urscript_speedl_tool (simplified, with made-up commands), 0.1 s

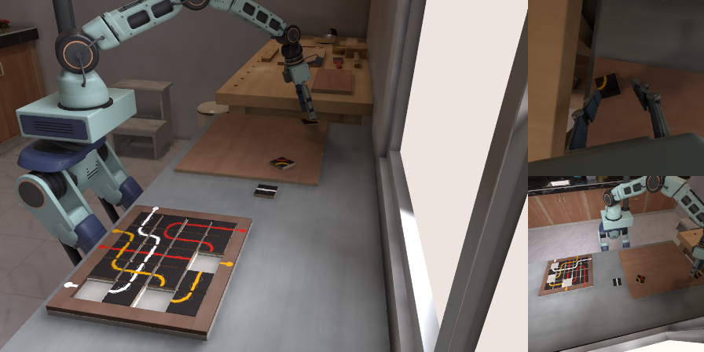R 168 500 1516, 30 95 7, 23 0 -97, 70. Base. Camera 573, 1 45 89, 100 -2 0

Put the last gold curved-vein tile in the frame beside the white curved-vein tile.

speedl(in_tool([0.035, -0.060, 0.049, 0.00, 0.03, -0.08]), a=5)
rq_move(125)
set_base([0.000, 0.000, 0.00])
